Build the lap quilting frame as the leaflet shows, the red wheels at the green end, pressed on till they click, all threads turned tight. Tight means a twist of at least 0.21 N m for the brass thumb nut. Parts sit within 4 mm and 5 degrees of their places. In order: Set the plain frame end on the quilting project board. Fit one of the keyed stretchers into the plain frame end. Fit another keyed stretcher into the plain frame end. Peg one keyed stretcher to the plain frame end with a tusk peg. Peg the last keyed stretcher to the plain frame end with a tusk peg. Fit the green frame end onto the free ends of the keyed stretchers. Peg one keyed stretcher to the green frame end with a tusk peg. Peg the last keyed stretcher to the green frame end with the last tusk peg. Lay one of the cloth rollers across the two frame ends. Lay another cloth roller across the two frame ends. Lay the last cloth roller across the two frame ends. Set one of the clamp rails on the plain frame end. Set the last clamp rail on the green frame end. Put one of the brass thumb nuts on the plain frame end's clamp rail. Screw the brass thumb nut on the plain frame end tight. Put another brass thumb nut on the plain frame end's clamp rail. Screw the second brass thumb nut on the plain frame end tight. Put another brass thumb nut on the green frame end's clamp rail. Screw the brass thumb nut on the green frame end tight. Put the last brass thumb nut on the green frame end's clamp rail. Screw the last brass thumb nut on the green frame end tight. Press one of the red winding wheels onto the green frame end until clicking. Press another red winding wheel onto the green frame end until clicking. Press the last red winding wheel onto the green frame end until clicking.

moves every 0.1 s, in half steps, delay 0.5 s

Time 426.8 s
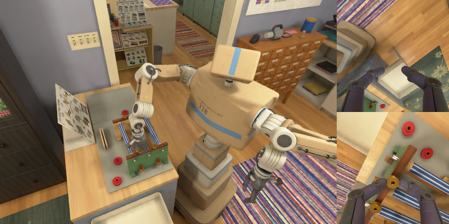C543 R469728414501600501427500568023t500480646i500520646e481637468 L586699341487599489481486403035t500526646i500475647e651627344

R505502511501612502500e514516472
R505502511500616500500e514510475
R505502511502614499500e516512474
R505502511502616499500e514518472
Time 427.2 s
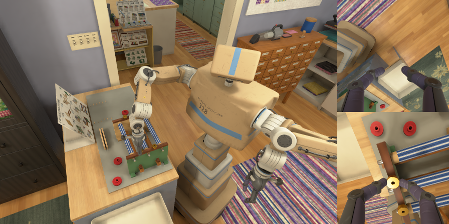C543 R469728414501600501500499600023t500481646i500519646e479641468 L586699341487599489481486403035t500526646i500475647e651627344

R506502508503616500500e516516474
R505502511501612502500e514516472
R505502511500612500500e513516473
R505504511500614500500e514516472
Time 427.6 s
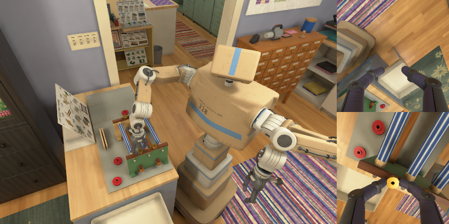C543 R469728414500600500573500568023t500480646i500519646e479641468 L586699341487599489481486403035t500526646i500475647e651627344

R505502511502614499500e516512474
R507502510502614499500e514516475
R507502510500612500500e511518477
R507502510500614500500e514516472
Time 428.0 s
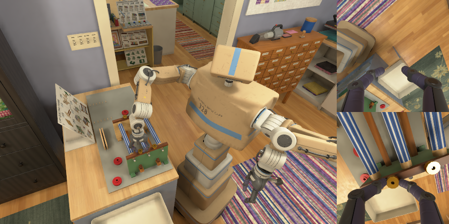C543 R469728414500600501600500492023t500480646i500519646e479641468 L586699341487599489481486403035t500526646i500475647e651627344

R507502510500614500500e514512475
R507502510500612500500e514512475
R506502508500616500500e512516476
R506502508502614499500e514518472
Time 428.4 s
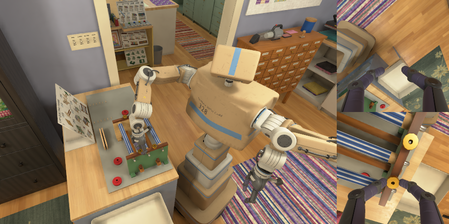C543 R469728414500600501554500416022t500480646i500519646e479641468 L586699341487599489481486403035t500526646i500475647e651627344

R506502508502608499500e513522473
R506502508500566500500e512518476
R506502508500526500500
hold
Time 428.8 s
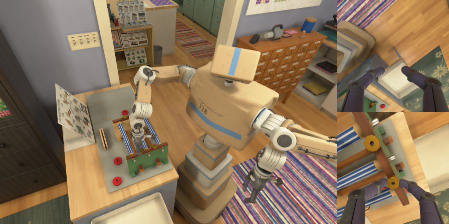C543 R469728414500600500475500403022t500481646i500520646e479641468 L586699341487599489481486403035t500526646i500475647e651627344

hold
R504502509500498500500t500507497i500489497
R504502509500490500500t500503499i500496499
R506502508500452500500t500499500i500501500
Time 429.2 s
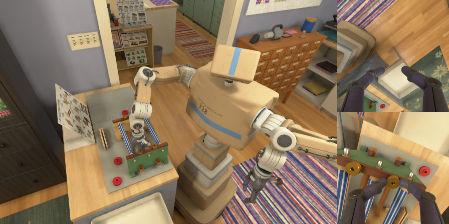C543 R469728414500600501425501434022t500481646i500520646e479642468 L586699341487599489481486403035t500526646i500475647e651627344

R506502508500412500500t500497500i500503500
R504502509500390500500t500496500i500505500
R503502510502386499500
R503502510500388497500t500497500i500502500
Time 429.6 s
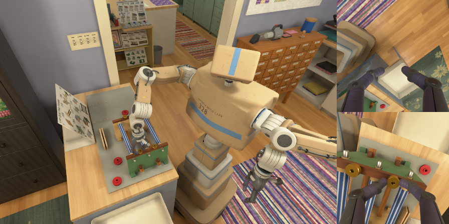C543 R469728414500600501424501435023t500481646i500520646e479641468 L586699341487599489481486403035t500526646i500475647e651627344

R504502509499388498500
R504502509500386500500e512512476
R503502508500386500500e511518475
R504502509502388499500e511520475
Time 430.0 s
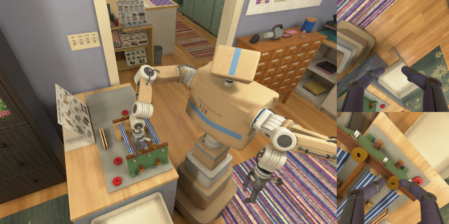C543 R469728414500600500478500402030t500477646i500523646e481638468 L586699341487599489481486403035t500526646i500475647e651627344

R504502509502386499500e511522475
R505502506499388498500e511520475
R503502508499386498500e511518475
R504502509500388500500e511518475
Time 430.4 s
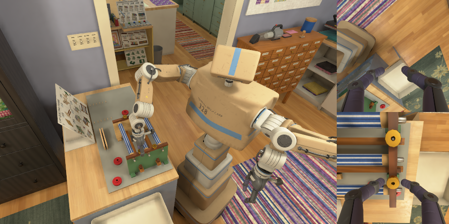C543 R469728414500600500557500418034t500475646i500525646e481636468 L586699341487599489481486403035t500526646i500475647e651627344

R504502509500388500500e511518475
R504502509500388500500e510520476
R503502508500386500500e510520476
R504502509502386499500e512516476
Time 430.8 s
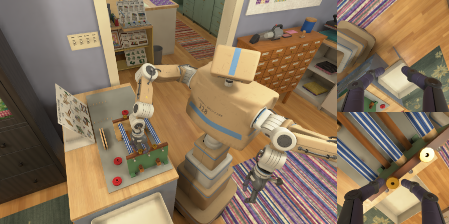C543 R469728414501600500599500486034t500475646i500525646e481636468 L586699341487599489481486403035t500526646i500475647e651627344

R504502509500386497500e512516476
R503502508499386498500e510522476
R503502508499386498500e510520476
R504502509500388500500e512514476
